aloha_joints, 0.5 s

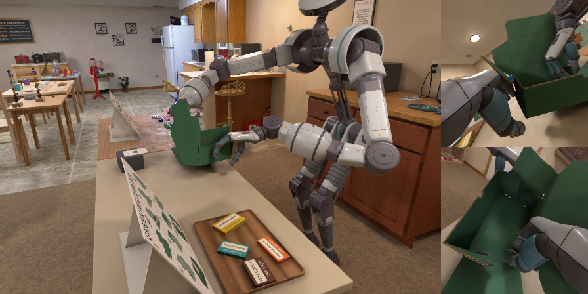R joints 99 37 -99 77 117 -45 -63, 775 -97 44, 4 2 -100, 8 100 2, 0, tips 23 45 153, 31 64 153, 6 61 151. L joints 37 38 -41 123 -19 -60 61, 674 122 99, 55 -3 -84, -84 2 -55, 69, tips 21 -14 153, 28 -104 155, 6 -102 154. Torso joints 476. Base. Camera 1126 1207 586, -35 -87 -35, -93 38 -2
[0.639, 0.658, -0.723, 2.150, -0.333, -1.044, 1.069, 0.58, 0.021, -0.014, 0.153, 0.028, -0.104, 0.155, 0.006, -0.102, 0.154, 1.731, 0.647, -1.729, 1.347, 2.045, -0.785, -1.108, 0.00, 0.023, 0.045, 0.153, 0.031, 0.064, 0.153, 0.006, 0.061, 0.151, 0.476, 0.000, 0.000, 0.000]

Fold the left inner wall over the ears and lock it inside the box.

[0.769, 0.938, -0.794, 2.152, 0.143, -0.730, 0.854, 0.56, 0.021, -0.013, 0.153, 0.032, -0.100, 0.155, 0.006, -0.102, 0.155, 1.727, 0.628, -1.741, 1.332, 2.036, -0.793, -1.108, 0.00, 0.025, 0.076, 0.140, 0.029, 0.049, 0.146, 0.007, 0.057, 0.149, 0.475, 0.000, 0.000, 0.000]
